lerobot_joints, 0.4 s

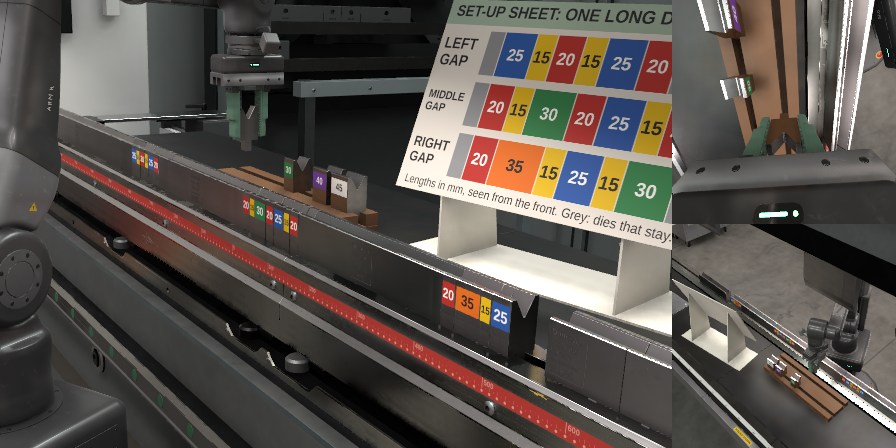R joints -2 23 69 0 87 118, 545 -48 129, 0 0 -100, -90 44 0, 36. Torso joints 349. Base. Camera -598 -863 339, 84 47 -25, 50 -87 3
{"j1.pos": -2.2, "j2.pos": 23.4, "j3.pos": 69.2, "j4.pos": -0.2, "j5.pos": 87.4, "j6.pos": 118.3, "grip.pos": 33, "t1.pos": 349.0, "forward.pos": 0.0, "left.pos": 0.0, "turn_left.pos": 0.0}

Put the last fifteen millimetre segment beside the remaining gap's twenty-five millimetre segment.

{"j1.pos": 0.3, "j2.pos": 22.0, "j3.pos": 71.0, "j4.pos": -0.2, "j5.pos": 87.0, "j6.pos": 115.9, "grip.pos": 0, "t1.pos": 349.1, "forward.pos": 0.0, "left.pos": 0.0, "turn_left.pos": 0.0}
